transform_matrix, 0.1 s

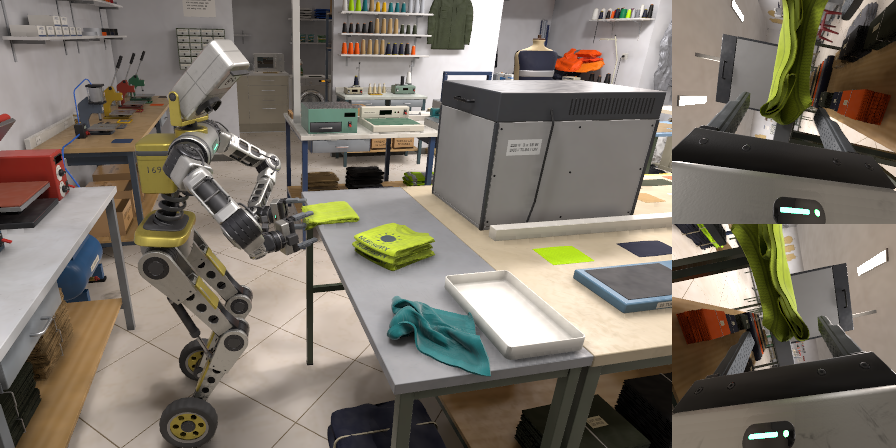R 425 -100 852, 87 47 13, -14 -1 99, 90. L 411 34 852, 95 -27 13, 15 2 -99, 90. Base. Camera 332 -1552 1457, 11 92 -38, 99 -11 2
right matrix: -0.468 -0.139 0.873 0.425 0.882 -0.012 0.471 -0.100 -0.055 0.990 0.129 0.852; gripper: 0.090
left matrix: -0.269 0.145 0.952 0.411 -0.961 0.020 -0.274 0.034 -0.059 -0.989 0.134 0.852; gripper: 0.090
base: 0.000 0.000 0.000

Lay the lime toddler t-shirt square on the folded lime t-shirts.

right matrix: -0.469 -0.127 0.874 0.425 0.882 -0.013 0.471 -0.100 -0.049 0.992 0.118 0.853; gripper: 0.075
left matrix: -0.269 0.133 0.954 0.411 -0.961 0.020 -0.274 0.034 -0.056 -0.991 0.122 0.854; gripper: 0.075
